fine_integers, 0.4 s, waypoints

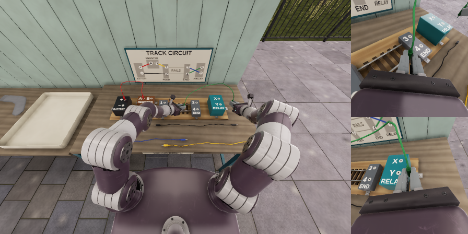R 596 -394 151, 87 17 -46, 19 -98 -1, 11. L 595 -52 111, 58 -68 -45, -76 -65 0, 11. Base. Camera 17 -2 780, 59 1 -81, 1 -100 0
59569,-39410,15096,-25871,-2312,-15663,1110,59546,-5166,11090,21429,-9797,13161,1091,0,0,0

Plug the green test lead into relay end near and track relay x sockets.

60165,-40195,14968,-25657,-2265,-16364,0,59818,-6425,10527,21210,-9738,13482,25,0,2,-1
